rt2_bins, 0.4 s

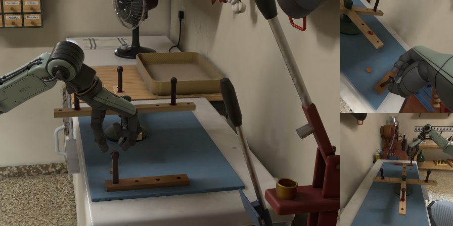R 605 -110 135, 0 0 -100, 86 52 0, 31, tips 19 31 148, 31 81 150, 8 81 150, -14 49 79. Base. Camera 758 -1337 681, -1 94 -35, 100 2 3

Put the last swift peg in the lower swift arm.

0 129 128 112 128 128 128 199 128 129 128 128 128 128 128 128 128 128 128 128 128 128 128
